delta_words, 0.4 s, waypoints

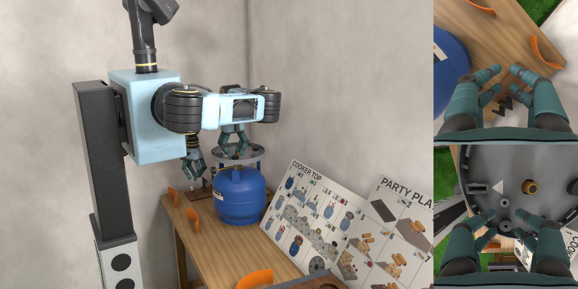R 40 459 1319, 1 100 1, 94 -1 34, 30, tips 19 -23 131, 19 23 131, -19 23 131, -19 -23 131. L -131 620 1486, 0 100 0, -86 0 51, 12, tips 18 14 131, 19 -14 131, -19 -14 131, -19 14 131. Base. Camera 1466, -2 31 95, 100 5 0

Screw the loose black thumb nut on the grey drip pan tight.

R right 5 up 2 near 12 tipnear 1 close 1t500500500i500500500m500500500r500500500 L right 0 close 1i500500500m500500500r500500500 B500500500
